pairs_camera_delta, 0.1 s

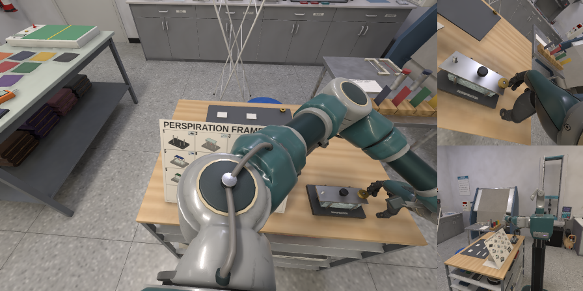R 492 182 574, 1 64 77, 21 -75 62, 56, tips 14 12 124, 23 84 125, 7 82 125, -10 41 66, -22 39 59. Base. Head -86 50. Camera 640, 0 -64 -77

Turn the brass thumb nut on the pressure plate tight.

position x=-10 y=+9 z=-7 rotation rx=+0.0 ry=+0.1 rz=-0.1 grip=-3 thumb thumb_x=+0 thumb_y=+0 thumb_z=+0 index index_x=+0 index_y=-6 index_z=+0 middle middle_x=+0 middle_y=+0 middle_z=+0 ring ring_x=+0 ring_y=+0 ring_z=+0 little little_x=+0 little_y=+0 little_z=+0 | base forward=+0 left=+0 turn_left=+0.0 | head pan=+0.1 tilt=+0.0
